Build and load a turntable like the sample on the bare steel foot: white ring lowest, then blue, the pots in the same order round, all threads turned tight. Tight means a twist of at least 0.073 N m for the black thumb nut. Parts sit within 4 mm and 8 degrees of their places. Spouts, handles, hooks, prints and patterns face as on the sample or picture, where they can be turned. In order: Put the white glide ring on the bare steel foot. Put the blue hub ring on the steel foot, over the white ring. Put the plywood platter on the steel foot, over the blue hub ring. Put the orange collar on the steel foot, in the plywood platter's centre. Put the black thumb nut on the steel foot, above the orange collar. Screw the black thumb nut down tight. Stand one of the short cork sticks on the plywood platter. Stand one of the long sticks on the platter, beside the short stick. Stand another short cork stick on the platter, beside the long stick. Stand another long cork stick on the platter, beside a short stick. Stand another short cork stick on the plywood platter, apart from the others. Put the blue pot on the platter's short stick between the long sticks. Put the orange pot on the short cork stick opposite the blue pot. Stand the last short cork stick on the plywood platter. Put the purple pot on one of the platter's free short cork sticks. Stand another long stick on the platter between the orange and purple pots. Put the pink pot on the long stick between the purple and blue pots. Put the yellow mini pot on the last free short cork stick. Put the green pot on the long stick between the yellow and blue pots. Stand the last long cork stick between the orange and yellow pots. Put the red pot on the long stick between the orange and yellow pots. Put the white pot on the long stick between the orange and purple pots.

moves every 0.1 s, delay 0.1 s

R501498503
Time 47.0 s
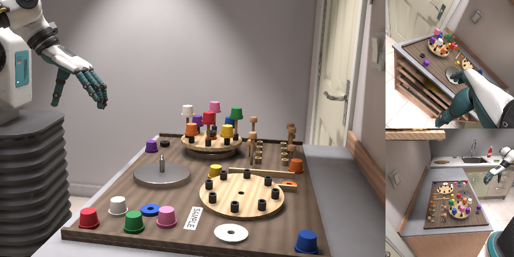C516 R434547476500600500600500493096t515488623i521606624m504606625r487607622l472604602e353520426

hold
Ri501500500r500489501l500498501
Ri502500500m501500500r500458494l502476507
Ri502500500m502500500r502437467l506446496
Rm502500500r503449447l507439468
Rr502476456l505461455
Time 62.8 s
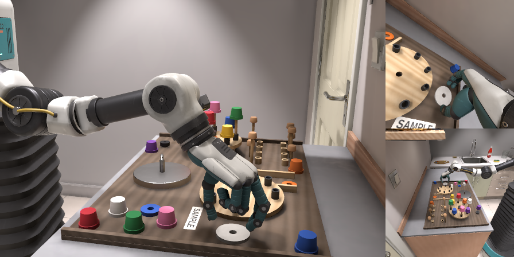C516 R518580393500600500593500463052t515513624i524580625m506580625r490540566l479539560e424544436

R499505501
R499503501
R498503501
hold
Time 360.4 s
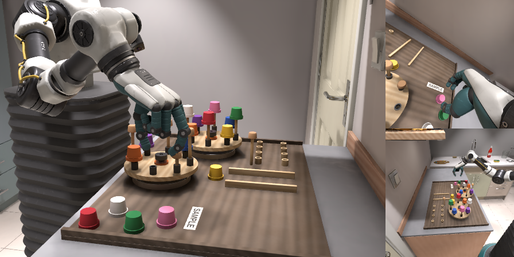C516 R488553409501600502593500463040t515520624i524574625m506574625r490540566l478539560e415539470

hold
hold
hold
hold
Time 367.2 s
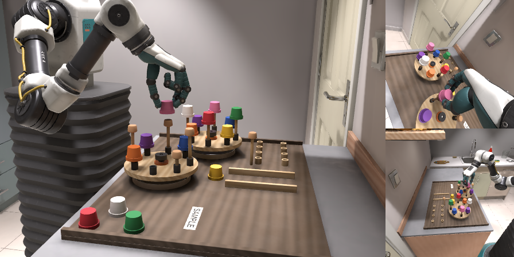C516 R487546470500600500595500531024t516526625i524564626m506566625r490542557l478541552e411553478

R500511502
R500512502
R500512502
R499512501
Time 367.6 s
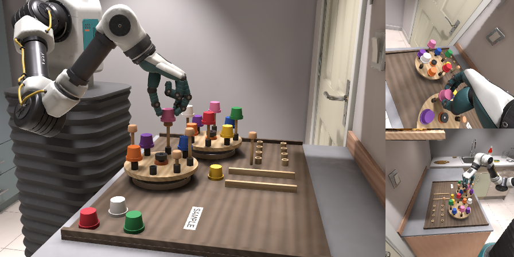C516 R487552470500600500595500531024t516526625i524564626m506566625r490542557l478541552e409555480

R499509501
R500505502
R500502502
R500501502t500506499i499496499m500499500
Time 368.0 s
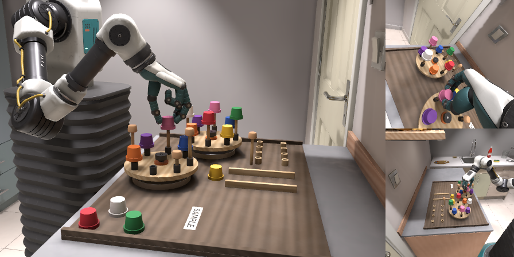C516 R487555470500600500595500531024t516526625i524564626m506566625r490542557l478541552e407557481

Rt500502500i500499500
R500498501t500499500i500501500m500501500
R499497501t500497500i500503500m500503500
Rt500495500i500505500m500505500
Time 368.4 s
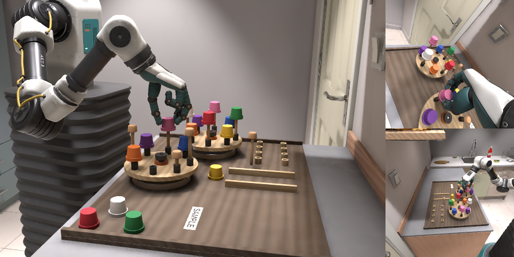C516 R487556470500600500595500531027t515525625i524566626m506567625r490542557l478541552e407557481

Rt500493500i500509500m500507500r500499504l501498502
Rt500496500l501498503
Rl501498503
Rt500500499i499501499r500500502l500500505
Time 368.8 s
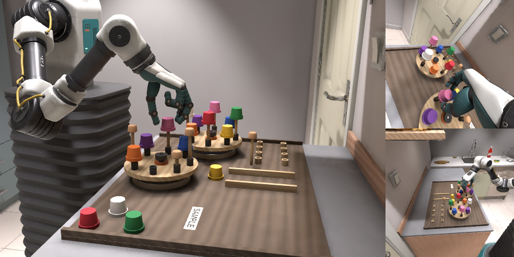C516 R487555470500600500595500531040t515519625i524574626m506574625r490541561l479539555e407557481

R500494501r500500502l500501503
R501488501r500500502l500501503
R504478499500499500500r500500502l501500502
R508470497500497500500r500500502
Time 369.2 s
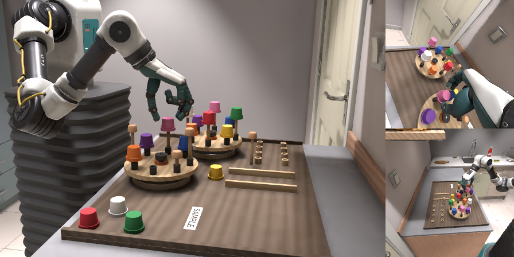C516 R488551469500600500595500531040t515519624i523574625m506574625r490541563l478539559e410555480

R517471492500494500500r500500502
R527477487500490500500
R535487483500488500500r500499501
R538498482500486500500
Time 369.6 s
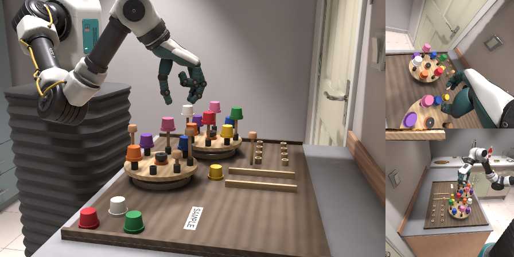C516 R499542464500600500590500544040t515519624i523574625m506574625r490541565l479539560e428546482

R536510483500487500500
R530520485499489500500
R521531489499492499500
R513540494499495499500
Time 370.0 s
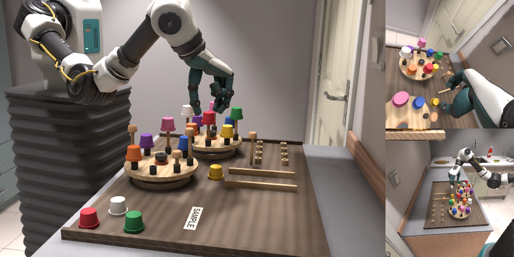C516 R513550457500600501581500559040t515519624i523574625m506574625r490540566l479539560e441537486

R507545496499497500500
R504542498499498500500
R503532500499499499500
R502520501
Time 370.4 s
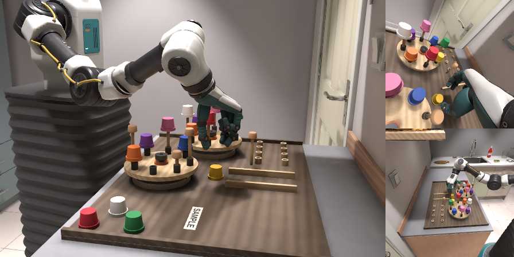C516 R515569455500600501579500562040t515519624i523574625m506574625r490540566l479539560e441540488

R500509501
R499502501
hold
hold
hold
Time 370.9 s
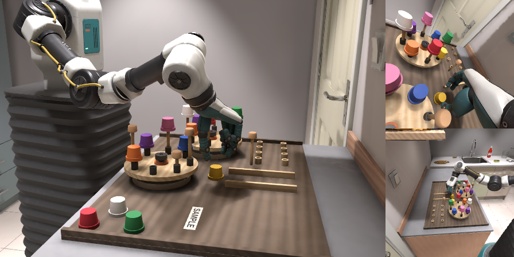C516 R516571455500600500579500561040t515519624i523574625m506574625r490540566l479539560e441541489

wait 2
R499505501500498500500
R498511501500497500500
R499513501500497500500
R499513501
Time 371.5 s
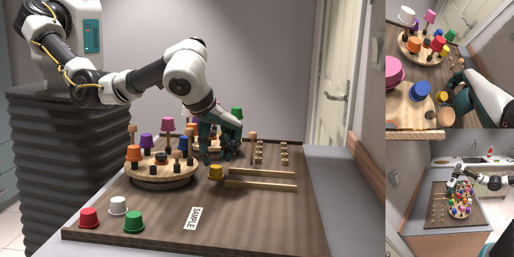C516 R515576455500600500577500564040t515519624i523574625m506574625r490540566l479539560e441541489

R499510502
R499506502t500504500i500496500m500495500
R499503502
R499502502t500504500i500496500m500495500
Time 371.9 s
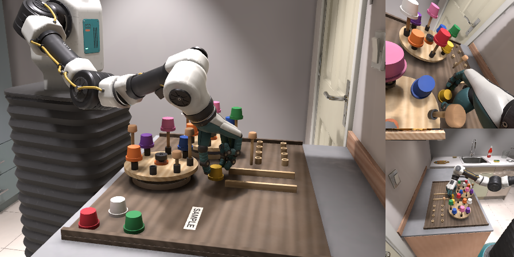C516 R515580455500600500577500564034t515522624i523571625m506570625r490540566l479539560e441542489

Rt500503500i500496500m500495500
R499499501t500503500i500496500m500495500
Rt500503500i500496500m500495500
Rt500504500i500496500m500495500
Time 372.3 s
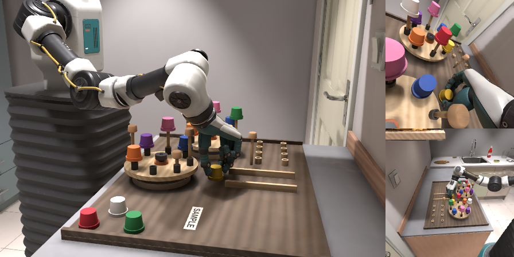C516 R515581455500600500577500564026t515525624i523567625m506565626r490540566l479539560e441542489

Rt500499500i500496500m500500499
Ri500496500
Rt500503499i500501500m500497499
Rt500509498i500500499m500495499r500500498l500500498
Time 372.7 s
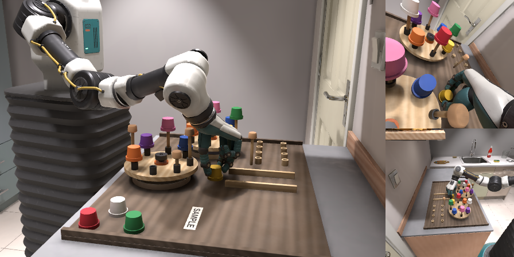C516 R515580455500600500577500564026t515523624i524564625m506565625r490540566l479539560e441542489

R499497502t500507499i500501500m500496500r500500497l500500497
R499491501i500499500
R499483500t500504500r500501498l501500498
R497469499500502500500i500498499r500501498l501501498
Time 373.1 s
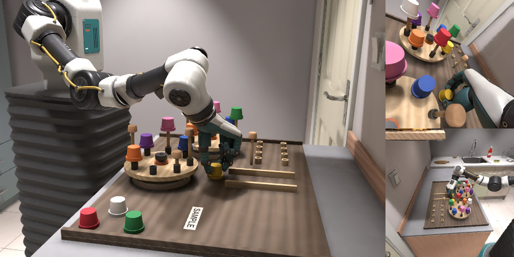C516 R515577454500600500576500564025t515525624i524565625m506564626r490540563l479539557e441541489

R495458498500504500500t500505499m500495498r500501498
R493449497500505500500m500496498r500501498l500501498
R491446496500506500500t500506499
R488449494500508500500
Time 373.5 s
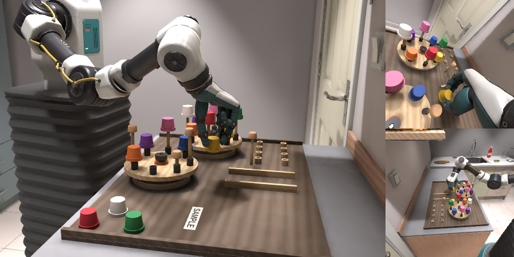C516 R513557453500600500581500559024t515525624i524565625m506564625r490541560l479540555e440537485

R485454492500510500500r500500499l500500499
R481467489500513500500t501507499m500495499
R478480487500516500500m500495498r500501499
R476496485500518500500i499498500r500501499l500500499
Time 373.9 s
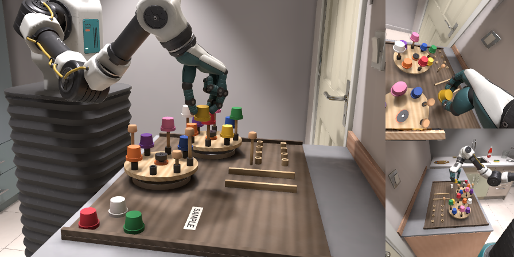C516 R505543447500600500591500542024t516526625i524565625m506564626r490541559l478540554e434536479

R475508485500518500500
R478519487500516500500
R482525490500513500500t499507498r500500499
R488522494500508500500l501501499
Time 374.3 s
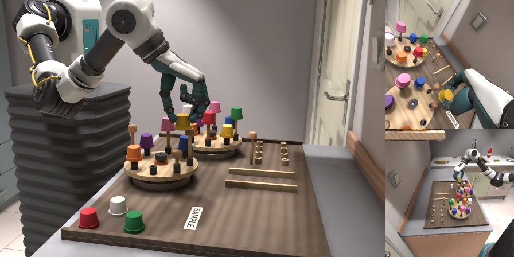C516 R495551441500600500598500518024t516525625i523565625m506564625r490542559l478540553e419544475

R493515497500504500500
R497507500500502500500
hold
hold
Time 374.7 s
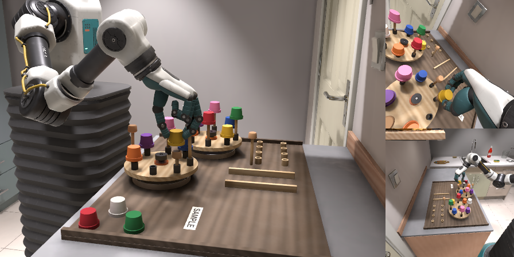C516 R494555440500600500599500514024t515525624i523565625m506564625r490542558l479541552e415547475

hold
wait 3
R500502502
R500506502
R500510501
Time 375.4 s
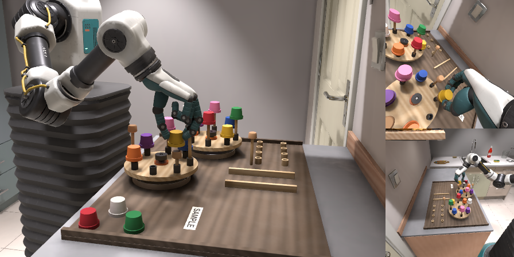C516 R494557440500600500599500514024t515525624i523565625m506564625r490542558l479541552e415547475

R500511501
R499512502
R499512502
R500509501
